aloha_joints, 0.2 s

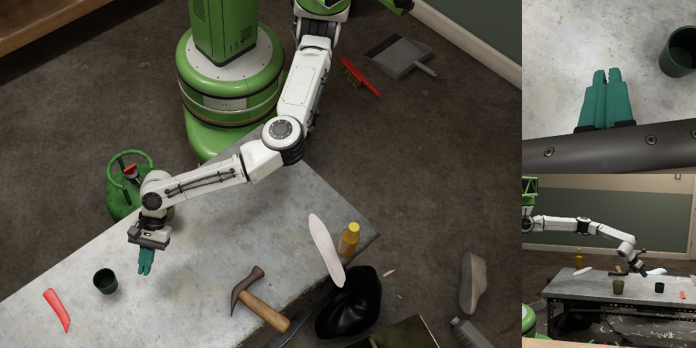R joints 51 87 102 65 -50 -61 101, 467 -714 82, 37 -57 -73, -81 -59 5, 4. Torso joints 81. Camera 1039 -843 1367, -39 36 -85, 66 75 2
[0.891, 1.519, 1.772, 1.143, -0.873, -1.062, 1.754, 0.04, 0.081]

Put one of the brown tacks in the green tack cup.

[0.923, 1.510, 1.764, 1.097, -0.887, -0.956, 1.908, 0.06, 0.079]
